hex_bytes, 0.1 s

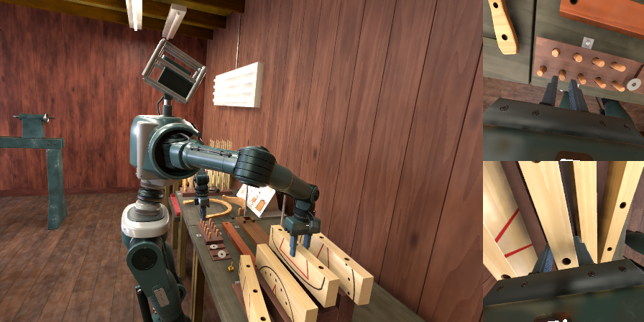R 233 453 809, 0 100 0, -94 0 -35, 38. L -154 571 1296, 8 100 2, 34 -1 -94, 22. Base. Camera 653, 2 19 98, 100 -8 0

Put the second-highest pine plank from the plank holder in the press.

6FC81B7DB800800800FFB800800800800800800CBB800800800
